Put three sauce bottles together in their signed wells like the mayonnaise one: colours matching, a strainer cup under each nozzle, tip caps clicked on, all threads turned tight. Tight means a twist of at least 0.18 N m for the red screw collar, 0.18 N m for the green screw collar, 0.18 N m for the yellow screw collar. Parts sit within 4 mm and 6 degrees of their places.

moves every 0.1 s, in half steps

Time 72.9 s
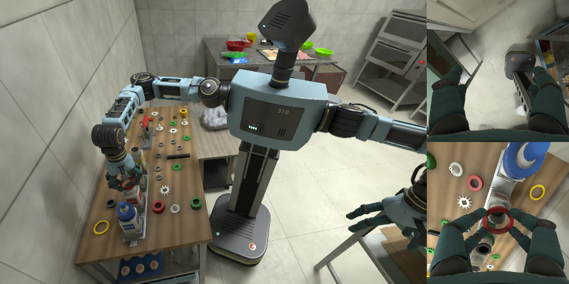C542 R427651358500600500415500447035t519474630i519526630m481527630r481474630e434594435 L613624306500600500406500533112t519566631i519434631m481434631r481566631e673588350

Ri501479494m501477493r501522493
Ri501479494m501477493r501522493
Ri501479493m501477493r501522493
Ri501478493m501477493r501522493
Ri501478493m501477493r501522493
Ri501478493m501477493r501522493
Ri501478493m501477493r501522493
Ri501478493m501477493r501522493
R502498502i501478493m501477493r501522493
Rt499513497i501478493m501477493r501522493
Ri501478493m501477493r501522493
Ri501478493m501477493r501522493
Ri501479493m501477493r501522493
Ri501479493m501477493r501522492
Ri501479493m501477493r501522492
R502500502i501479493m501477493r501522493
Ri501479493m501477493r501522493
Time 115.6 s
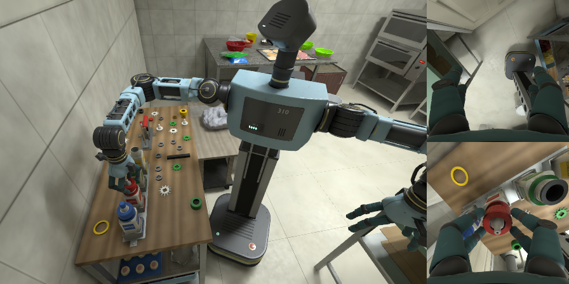C542 R427653358500600499531501595041t519471631i519529631m481529631r481471631e434596435 L613624306500600500406500533112t519566631i519434631m481434631r481566631e673588350

hold
hold
hold
R500498502500502500500t499504500i500496500m500495500r500504500
hold
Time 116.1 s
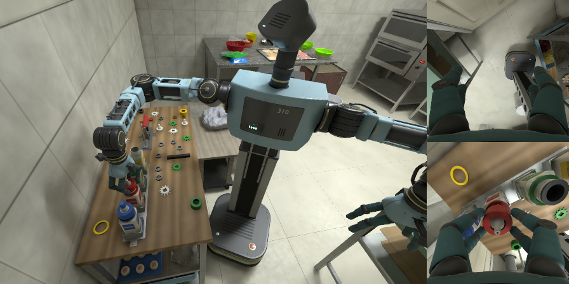C542 R427653358500600500530500595040t519472631i519528631m481529631r481471631e434596435 L613624306500600500406500533112t519566631i519434631m481434631r481566631e673588350

Ri500496500r500504500
R502498502500502500500t500499500i500496500m500499500r500504500
R502500502t500501500i500498500m500497500r500502500
R502500502500506500500t500505499i500492498m500491498r500507498
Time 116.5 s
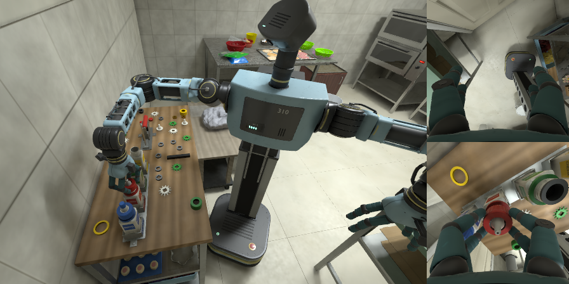C542 R427653358500600500531500595036t518473631i519526631m481526631r481474631e434596435 L613624306500600500406500533112t519566631i519434631m481434631r481566631e673588350

R500502502500526500500t500510498i500487496m500486496r500513496
R500502502500550500500t500510498i500486496m500485496r500514496
R500500502500586500500m500487496
R500500502500616500500
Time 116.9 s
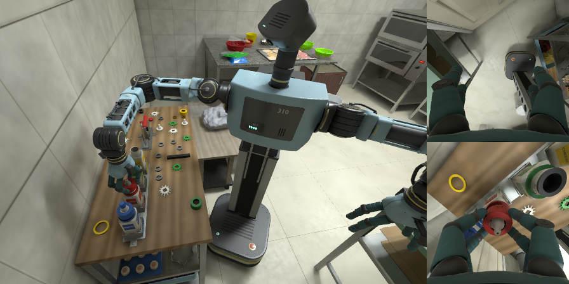C542 R427654358500600500552500586032t519475631i519524630m481523631r481476630e434596435 L613624306500600500406500533112t519566631i519434631m481434631r481566631e673588350

R502500502500636500500
R502500502500644500500
R502500502500646500500
R500500502500648500500
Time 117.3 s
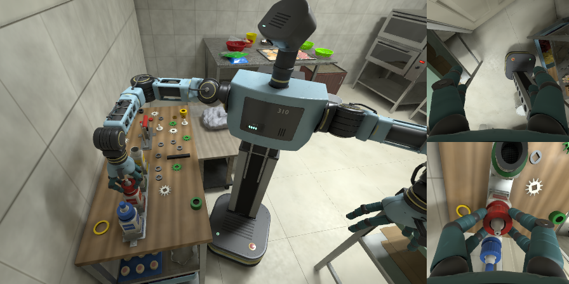C542 R427654358500600500596500526032t519475631i519524630m481523631r481476630e434596435 L613624306500600500406500533112t519566631i519434631m481434631r481566631e673588350

R500500502500648498500
R500500502500650498500
R501500504500648498500
R503500504500648500500
